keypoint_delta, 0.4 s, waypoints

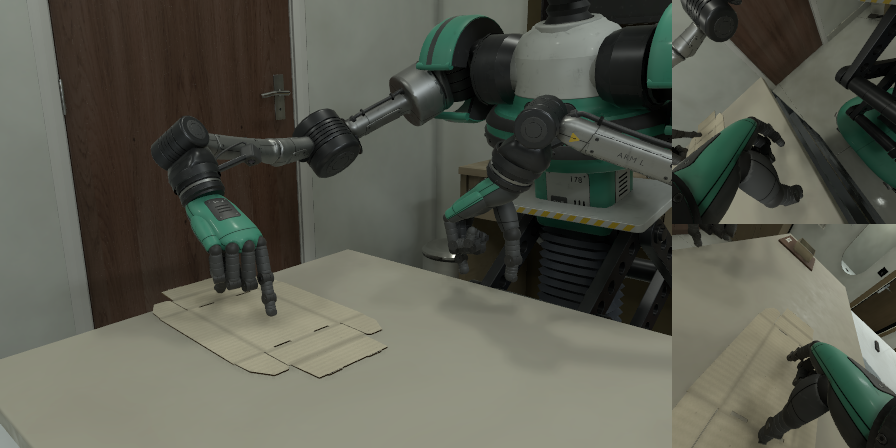R -131 297 776, 0 100 1, 67 1 -74, 72, tips 15 -12 123, 15 106 124, 6 43 75, -10 40 66, -22 39 60. L 198 283 819, 8 99 -9, 66 -12 -74, 41, tips 14 -8 125, 15 -85 125, 6 -43 74, -10 -40 66, -21 -39 59. Base. Camera 319, -1 25 97, 100 3 0

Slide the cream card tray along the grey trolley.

R515517492503501497497501504t500500500i500500500m500500500r500500501l500500500 L500500500503500497497501504t500501500i500500500m500500499r500500500l500500500 B500500500
